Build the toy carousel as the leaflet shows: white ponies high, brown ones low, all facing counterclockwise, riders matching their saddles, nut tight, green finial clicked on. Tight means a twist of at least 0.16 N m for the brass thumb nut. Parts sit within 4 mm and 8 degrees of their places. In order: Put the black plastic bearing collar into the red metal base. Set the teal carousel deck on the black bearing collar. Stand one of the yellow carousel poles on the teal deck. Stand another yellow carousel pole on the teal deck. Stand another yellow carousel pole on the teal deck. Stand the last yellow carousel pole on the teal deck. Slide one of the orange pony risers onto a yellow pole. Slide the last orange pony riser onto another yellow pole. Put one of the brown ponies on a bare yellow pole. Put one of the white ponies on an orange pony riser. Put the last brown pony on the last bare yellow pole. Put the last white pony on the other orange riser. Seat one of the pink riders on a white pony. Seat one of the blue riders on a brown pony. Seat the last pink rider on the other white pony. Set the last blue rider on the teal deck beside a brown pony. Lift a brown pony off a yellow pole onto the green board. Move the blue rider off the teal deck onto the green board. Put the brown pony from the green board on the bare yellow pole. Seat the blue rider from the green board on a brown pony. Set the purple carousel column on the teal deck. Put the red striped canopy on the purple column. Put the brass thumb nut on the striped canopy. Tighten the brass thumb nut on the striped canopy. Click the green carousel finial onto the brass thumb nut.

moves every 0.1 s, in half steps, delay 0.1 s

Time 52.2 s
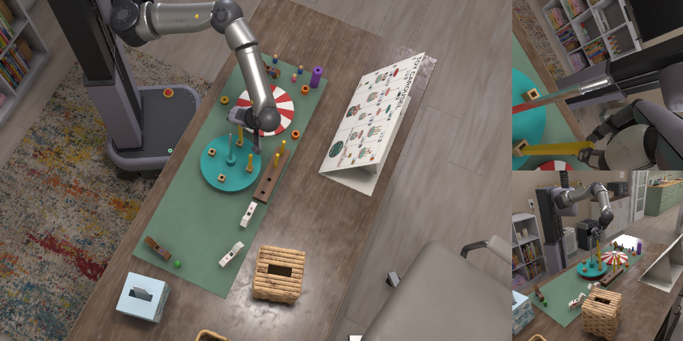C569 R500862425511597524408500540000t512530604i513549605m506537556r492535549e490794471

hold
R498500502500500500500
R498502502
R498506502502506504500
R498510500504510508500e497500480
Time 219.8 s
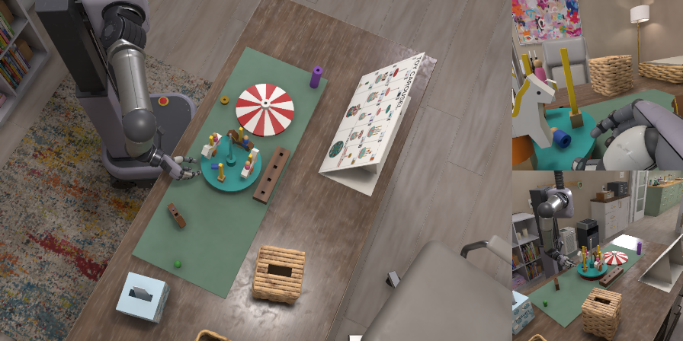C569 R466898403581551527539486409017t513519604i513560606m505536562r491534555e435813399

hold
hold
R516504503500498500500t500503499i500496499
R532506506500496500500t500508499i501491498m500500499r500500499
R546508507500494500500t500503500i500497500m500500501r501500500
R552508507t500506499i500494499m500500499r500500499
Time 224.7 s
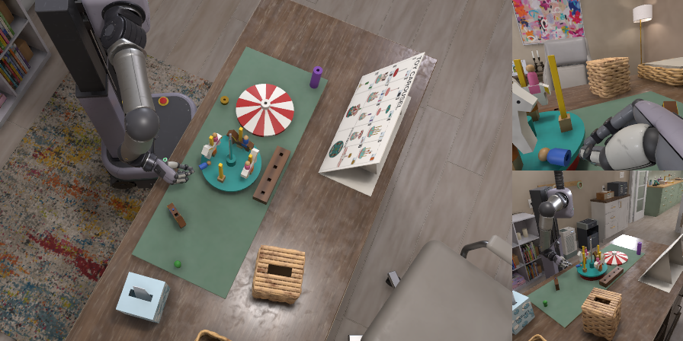C569 R461896400581551529541486410000t513533605i514544606m505537562r492534555e437812399

R508500504492496530500
R510500507490494541500
R512498507487494549500i500503500
R512498507487494551500
R512498507485494553500
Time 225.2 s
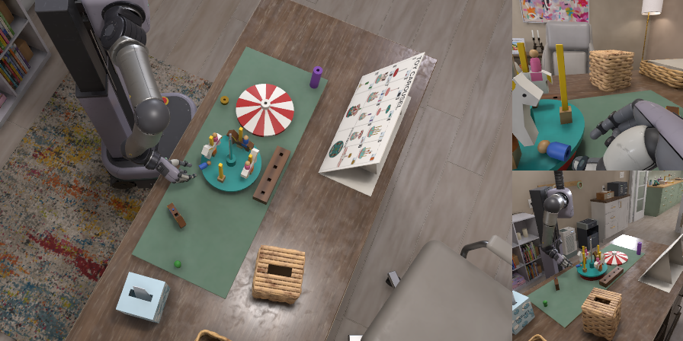C569 R462897400569567528546490412016t513520605i512559606m505537562r492534555e446805403

R512500507485492551500
R512500507485492547500
R510502507488494541500
R508502506490496529500
R504502504
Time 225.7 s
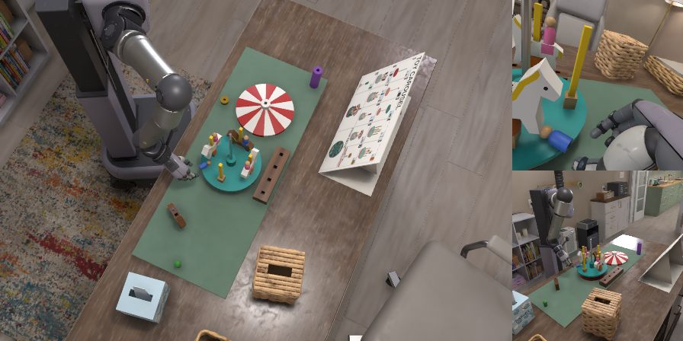C569 R464897401542588523552498414016t513519605i513560606m505537562r492534555e460795414

hold
hold
hold
R512508509
R521512513
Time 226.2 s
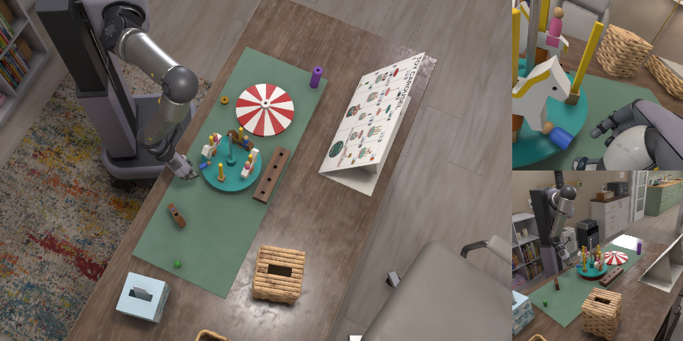C569 R464897401535591521553500415016t513519605i513560606m505537562r492534555e463793418

R531518520
R531518520
R529518520
R523514515
R515512513
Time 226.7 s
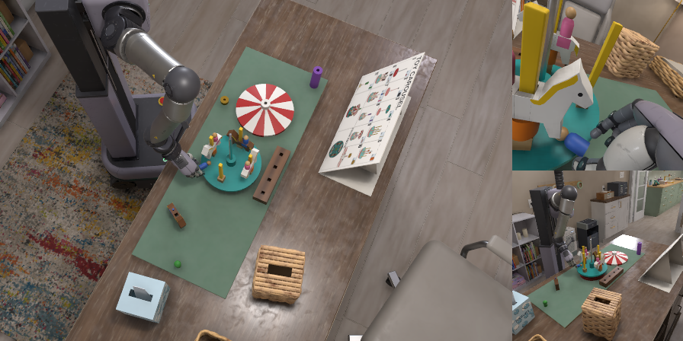C569 R469899404535591521553500415016t513519605i513560606m505537562r492534555e464794418

R510508509
hold
hold
R502502502
hold
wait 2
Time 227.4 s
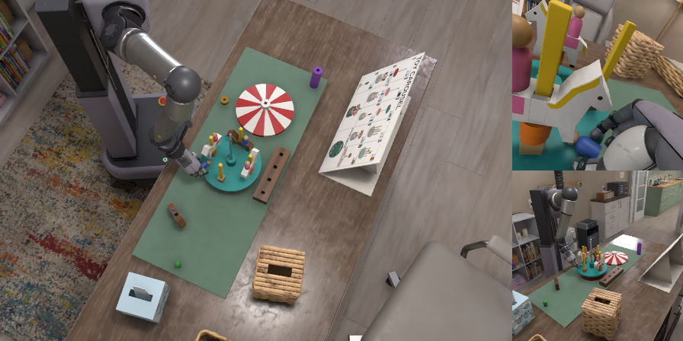C569 R471901405535591521553500415016t513519605i513560606m505537562r492534555e464794418

Rt500506500i500495500
Rt500507500i500494500
Ri500494500
Rt500506500i500494500
Rt500506500i501494500
Rt500503499i500496499
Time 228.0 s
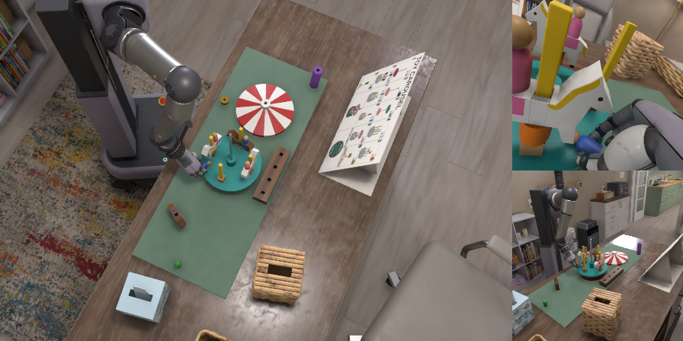C569 R471901405535591521553500415007t513526605i513554606m505537562r492534555e464794419

Rt500507497i501492497m500500499r500500499
Rt501511496i502488496m500500497r500500497
Rt501512496i502489496
Rt502513496i502489496m500500497
Rm500500497r500500498
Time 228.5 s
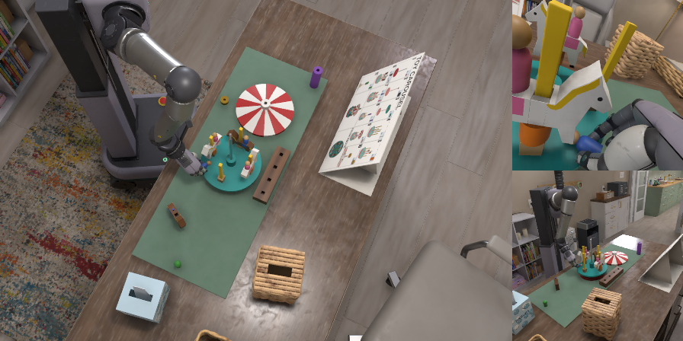C569 R471901405535591521553500415005t512527604i513552605m506537560r492534553e464794419

Rr500500498
Rm500500497r500500498
hold
Rm500500498r500501498
Rm500500498
R496500500
R490496497m500500498r500501498
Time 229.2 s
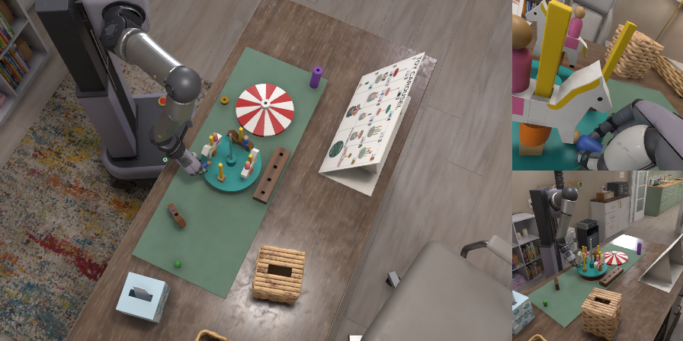C569 R471901405535591521553500415005t513527604i513552605m506537555r492534549e464794419

R481492491
R471488484
R461486478
R457484473500498502500
R466490472500486500500
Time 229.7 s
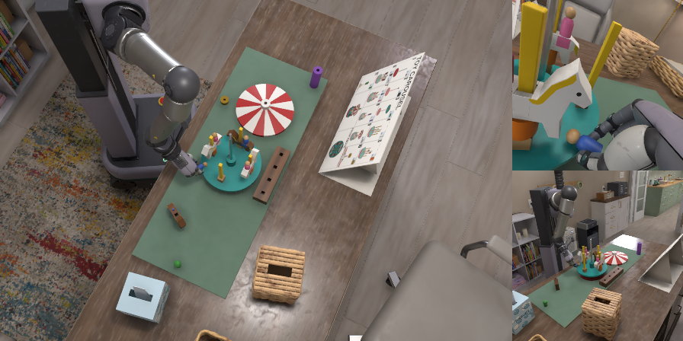C569 R467899403535591521553500415005t513527604i513552605m506537553r492535547e463793418

R480498469500470500500
R488508465500450500500
R492512461500436500500
R493516455500426500500
R493518451500422500500
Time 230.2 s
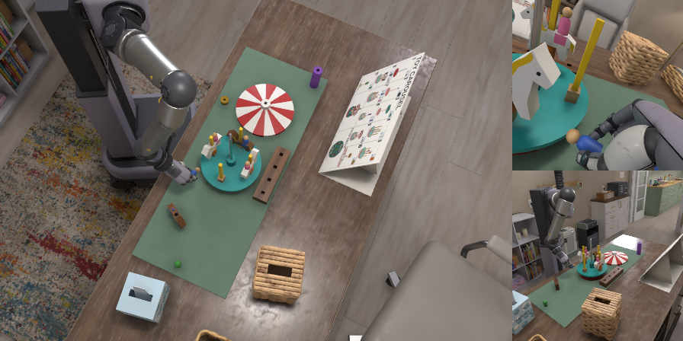C569 R463898396530591528569500428005t513527604i513552605m506537553r492535547e461796415

R493522449500420500500
R493526449500420502500
R495530456500420502500
R496534462500422502500
R498538472500434500500
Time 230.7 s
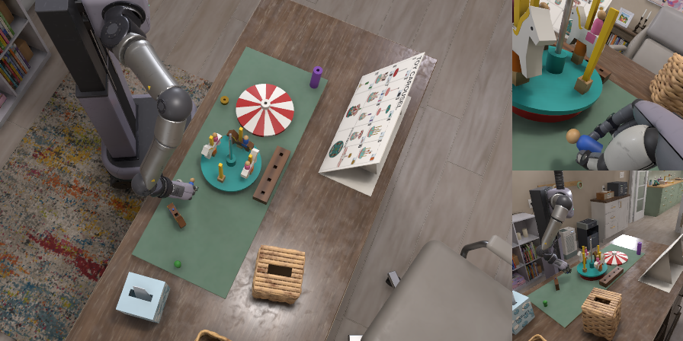C569 R461902387511591539597500474005t513527604i513552605m506537553r492535547e458806410

R497540480500450500500
R499530490500470500500
hold
hold
hold
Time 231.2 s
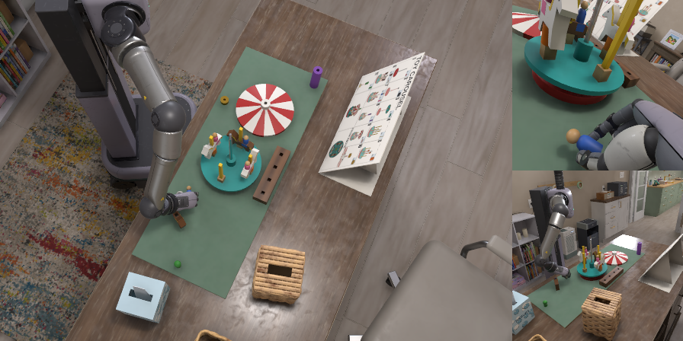C569 R460908383497591541600500507005t513527604i513552605m506537553r492535547e453815406

hold
R500510500
R500516500500500498500
R500522500
R500522500
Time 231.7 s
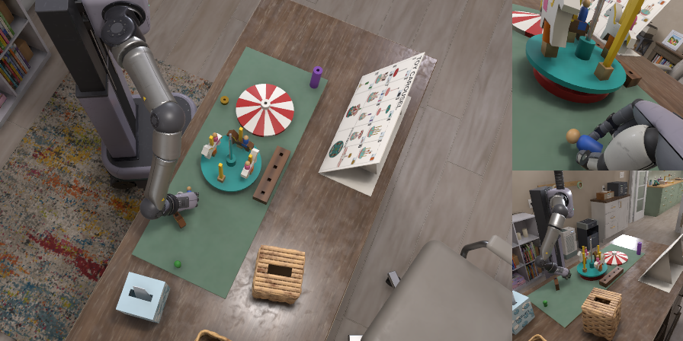C569 R460910383497591541600500507005t513527604i513552605m506537553r492535547e453816406

R500520502
R500516502
R500512502
hold
hold
